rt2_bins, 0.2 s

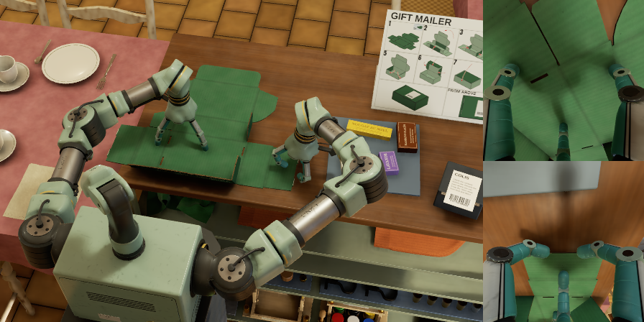R 526 -280 15, -1 12 -99, -86 50 7, 46, tips 0 -31 132, 26 15 132, -27 16 132. L 592 65 14, -1 0 -100, 100 5 -1, 142, tips 0 83 146, 71 -41 147, -70 -41 147. Base. Camera -640 -411 1555, 60 15 -79, 21 -98 -3

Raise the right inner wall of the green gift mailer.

0 128 130 120 128 128 128 172 128 128 128 128 128 128 128 128 128 128 128 128 128 128 128 16 128 128 128 128 128 128 128 128 128 128 128 128
